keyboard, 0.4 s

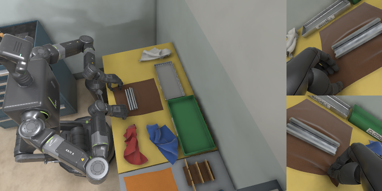R -191 1021 497, -2 99 16, 98 -1 20, 0, tips 12 45 124, 21 45 124, 3 53 126, -13 47 122, -28 49 109. L -238 1021 669, 8 99 -9, -96 6 -27, 25, tips 15 -27 124, 21 -67 125, 4 -67 125, -12 -68 122, -28 -69 109. Base. Camera 1037, -5 86 52, 100 6 0

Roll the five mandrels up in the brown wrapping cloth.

L> d1 f3 x9 thumb 1 -5 0 index 0 5 0 middle 0 5 0 ring 1 4 0 little 0 5 0
